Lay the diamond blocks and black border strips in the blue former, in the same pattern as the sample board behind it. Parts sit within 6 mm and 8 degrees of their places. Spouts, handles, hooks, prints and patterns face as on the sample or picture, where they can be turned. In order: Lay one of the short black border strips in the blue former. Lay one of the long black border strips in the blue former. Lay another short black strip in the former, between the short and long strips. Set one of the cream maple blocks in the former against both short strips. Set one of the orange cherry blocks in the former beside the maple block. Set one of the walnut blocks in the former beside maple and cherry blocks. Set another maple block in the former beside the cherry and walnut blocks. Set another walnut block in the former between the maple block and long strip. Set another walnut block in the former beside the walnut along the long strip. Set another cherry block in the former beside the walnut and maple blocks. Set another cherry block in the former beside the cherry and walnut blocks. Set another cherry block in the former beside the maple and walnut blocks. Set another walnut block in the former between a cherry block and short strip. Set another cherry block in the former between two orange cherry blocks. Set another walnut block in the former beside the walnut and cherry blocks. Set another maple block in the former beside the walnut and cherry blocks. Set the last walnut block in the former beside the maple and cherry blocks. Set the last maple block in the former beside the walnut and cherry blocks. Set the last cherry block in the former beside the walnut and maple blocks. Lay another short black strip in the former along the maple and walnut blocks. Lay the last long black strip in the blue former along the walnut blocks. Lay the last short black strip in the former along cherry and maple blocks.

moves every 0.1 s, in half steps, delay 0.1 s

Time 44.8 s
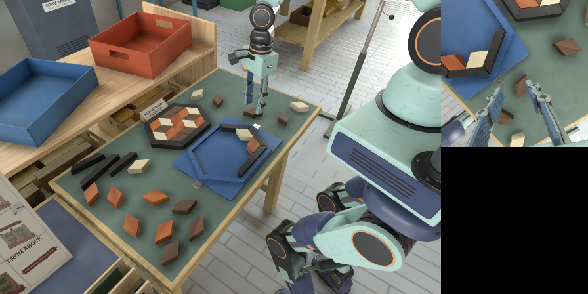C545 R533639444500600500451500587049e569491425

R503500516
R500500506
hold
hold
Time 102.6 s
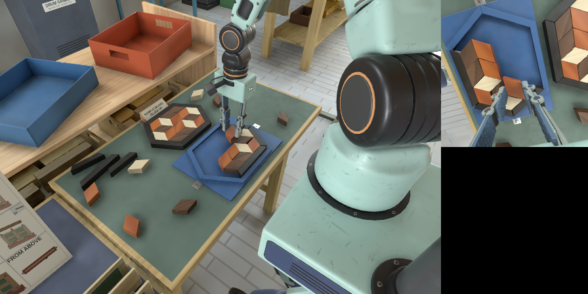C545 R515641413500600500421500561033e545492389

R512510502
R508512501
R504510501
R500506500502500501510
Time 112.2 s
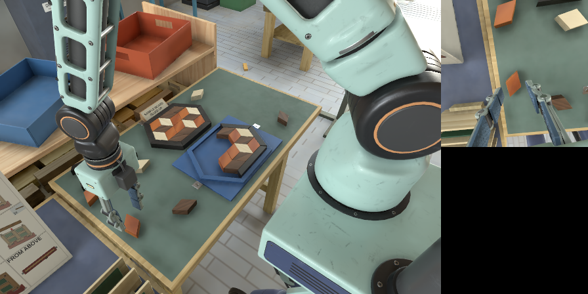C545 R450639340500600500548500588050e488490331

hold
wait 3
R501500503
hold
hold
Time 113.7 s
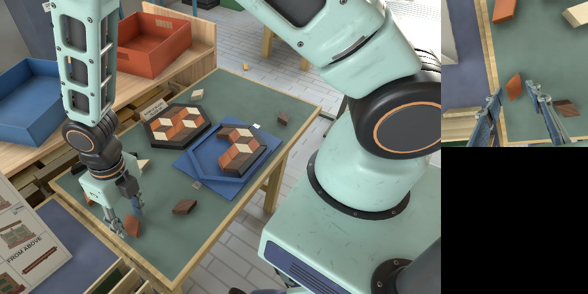C545 R450646339500600500548500588050e484495332

hold
R500500500500500500480
R500500500
hold
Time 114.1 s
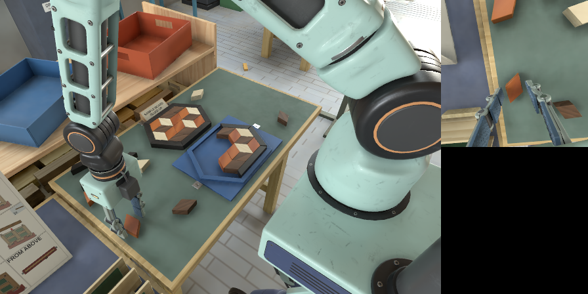C545 R450646339500600500548500588042e484496332

hold
hold
hold
R500500500500500500496
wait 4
R500490500
R500478500
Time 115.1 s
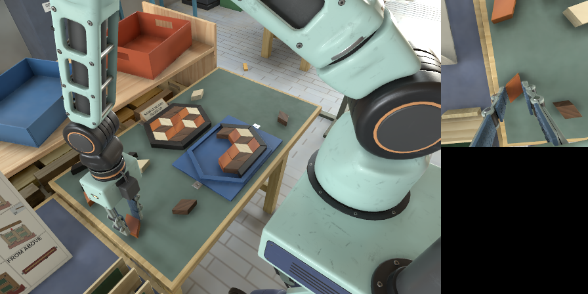C545 R450646339500600500548500588033e484495332

R506464507500502500500
R514454514500504500500
R528458532500510500500
R544472549501516498500
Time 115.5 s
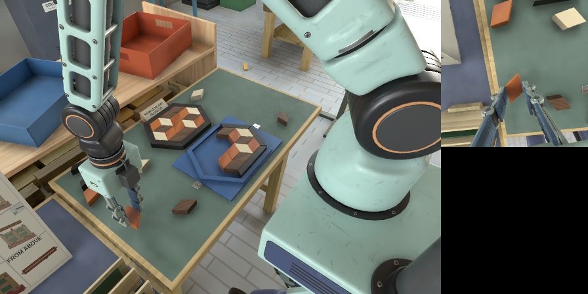C545 R453637343499600500551500586033e491488333

R560488568501520498500
R572496581500524500500
R579500590498526499500
R582500593500526500500
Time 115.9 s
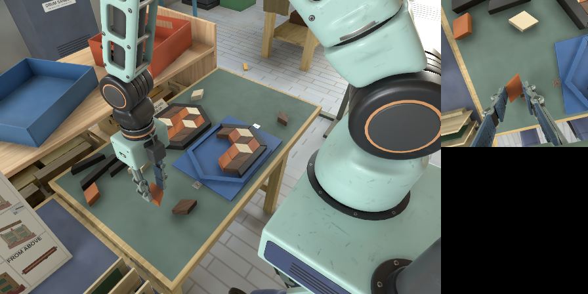C545 R468635360500600500565500576033e498484345

R583500591501528498500
R583500591501528498500
R580500593501526498500
R580502593500526500500
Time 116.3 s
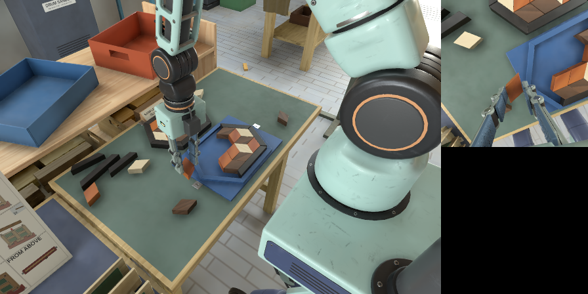C545 R486636380500600500579500561033e508483359

R582502593502528501500
R578504587503526499500
R567508577501522498500
R557512564501520498500
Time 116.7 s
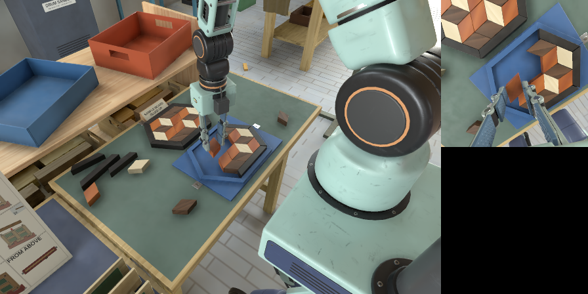C545 R503637398500600500589500545033e519485371

R541510545500514500500
R524506526502508501500
R510502512
hold
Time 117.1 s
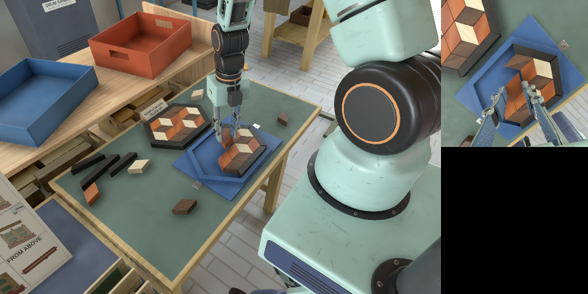C545 R510638405500600500592500538033e523486376

hold
hold
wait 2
R498504499
R496508499
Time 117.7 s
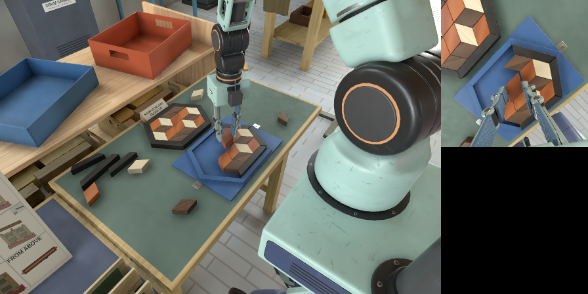C545 R509638405500600500592500539033e523487376

R498512499
R500512500
R504512501
R506510502
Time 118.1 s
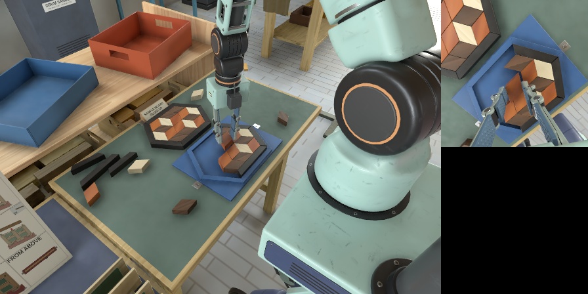C545 R509641405500600500592500539033e522489377

R506512502
R503512503
R501510503
R500504500500500500510
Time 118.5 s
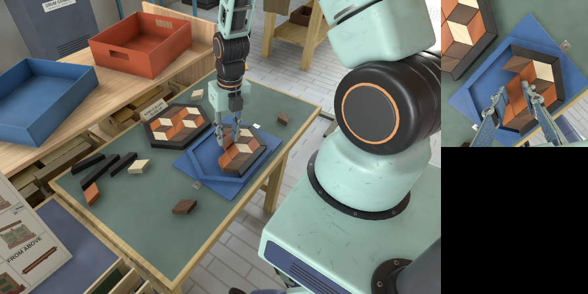C545 R510643406500600500592500539033e522490379

R499502497500500500506
hold
R500500500
hold
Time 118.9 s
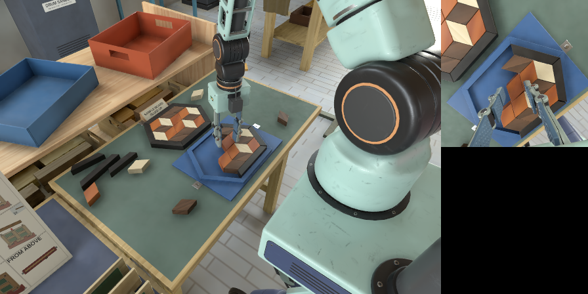C545 R510643406500600500592500539043e522491379

hold
hold
hold
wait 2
R504492501
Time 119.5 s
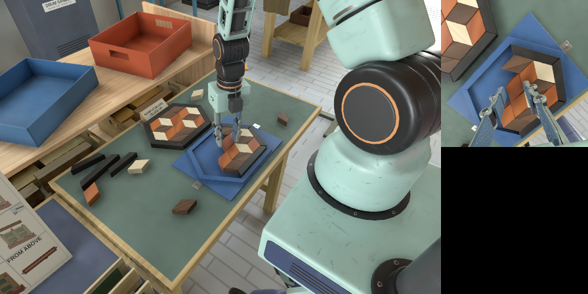C545 R510643406500600500592500539039e522491379

R511482506500498500511
R525478518500496500500
R544480532500492500500
R566488546500486500500
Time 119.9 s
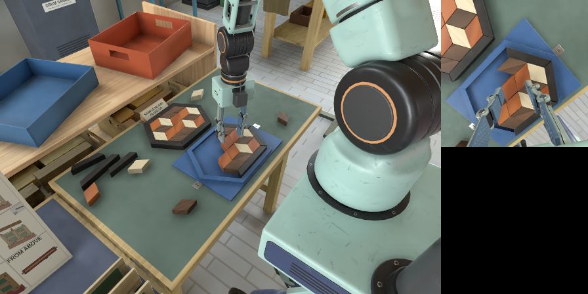C545 R516639410500600500591500542050e527488379

R583496557500482500500
R597500567500482500500
R603500571500480500500
R603500571500480500500
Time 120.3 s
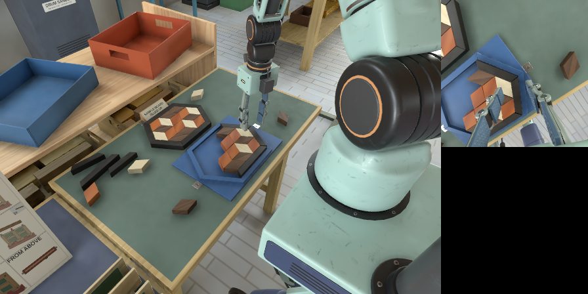C545 R536639423500600500584500554050e544490386

R599500567502482501500
R590500562502484501500
R574500552501486498500
R549500534501490498500
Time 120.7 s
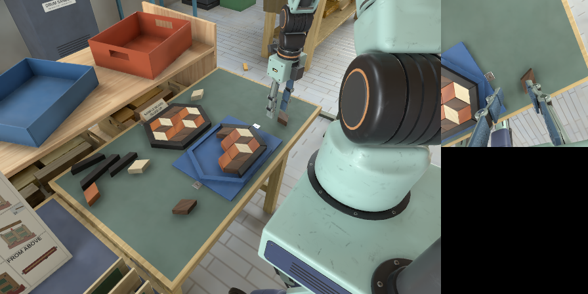C545 R555639436499600499577501564050e559494391

R530500522503494499500
R514500509
hold
R500500500500500500500
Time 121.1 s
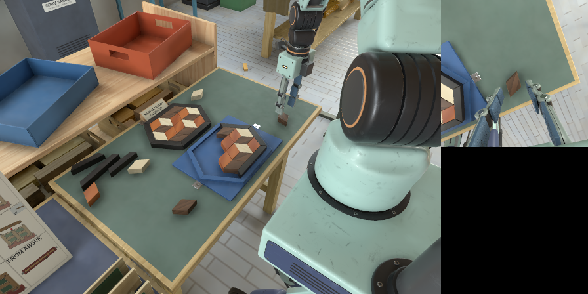C545 R559639439500600500575500566050e562495391

hold
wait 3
R498500499
hold
hold
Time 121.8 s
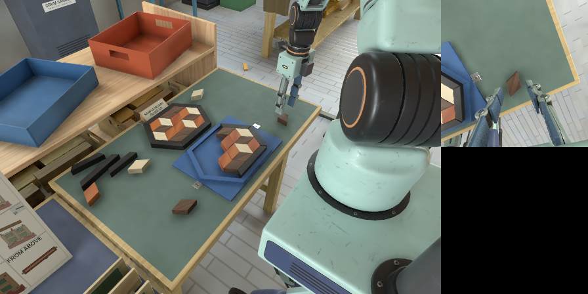C545 R559639439500600500575500566050e562495391

hold
R498510499
R497520497500498500500
R499530497
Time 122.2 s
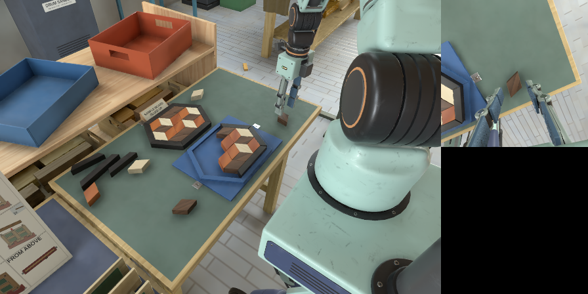C545 R559641438500600500575500567050e562496392

R500532500
R500526500
R500516500
hold
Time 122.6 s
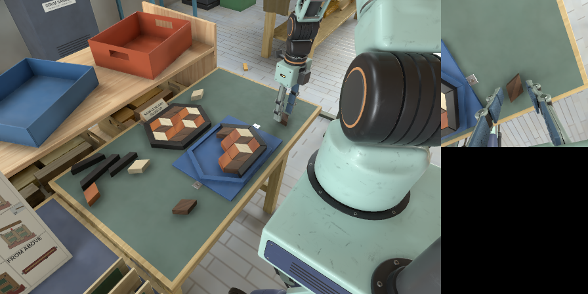C545 R559646438500600500574500567050e562500395

hold
hold
R500500500500500500480
hold
hold
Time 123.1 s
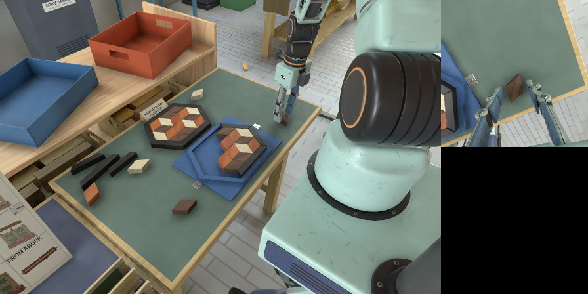C545 R559647438500600500574500567046e562500395

hold
hold
hold
R500500500500500500496
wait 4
R500490500
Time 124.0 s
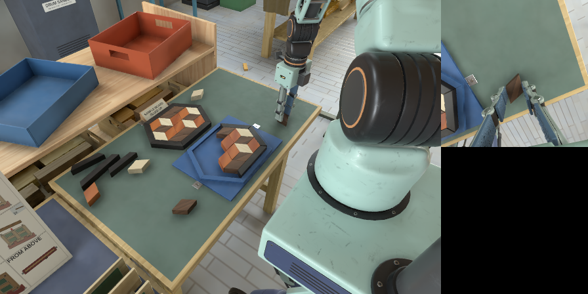C545 R559647438500600500574500567033e562500395

R498478499
R493462495500506500500
R482452491500514500500
R460456481498528499500
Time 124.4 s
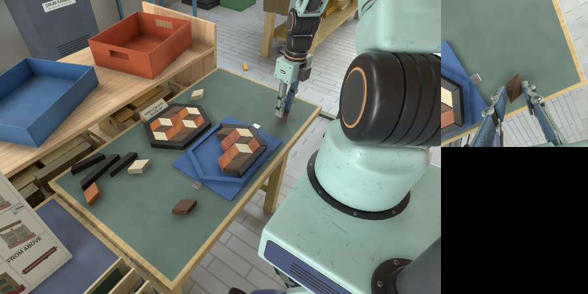C545 R557639437500600501578500563033e560494391

R437472470498542499500
R413486458498560499500
R401496450498570499500
R391500444498578499500
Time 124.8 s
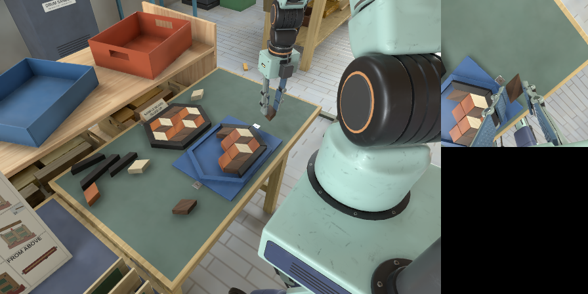C545 R539635429500600500596500526033e544489386

R388500445498580499500
R388502445498580499500
R392506446500576500500
R404510453500568500500
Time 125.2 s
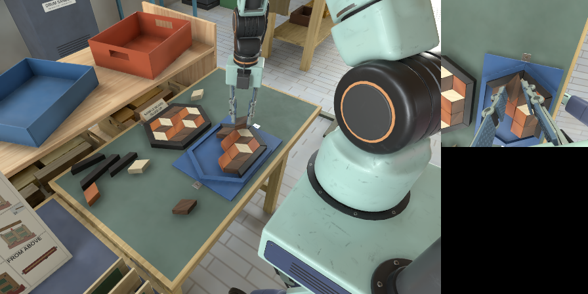C545 R515636417500600500595500469033e522488377

R421512459500556500500
R444510472500540500500
R468506483500524500500
R486502492499512502500
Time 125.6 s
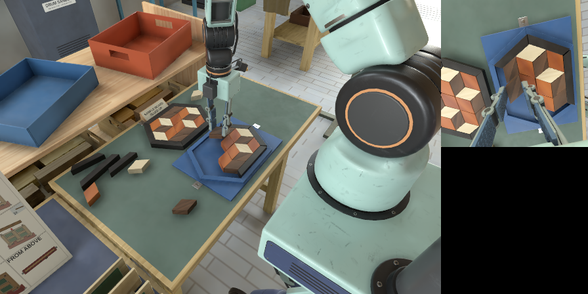C545 R502638411500600500580500440033e511490371

hold
hold
hold
R498506499
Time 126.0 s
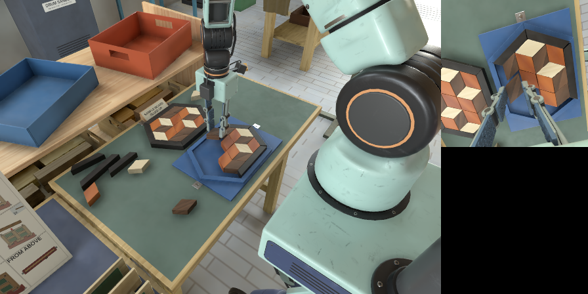C545 R502638411500600500579500439033e511490371

R496510499
R498512499
R500512500
R506512502
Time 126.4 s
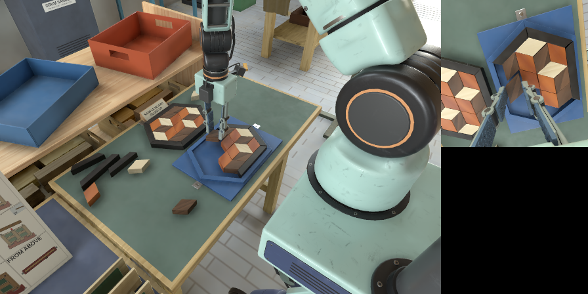C545 R501640410500600500579500439033e510492372

R509510504
R509512504
R506514502
hold
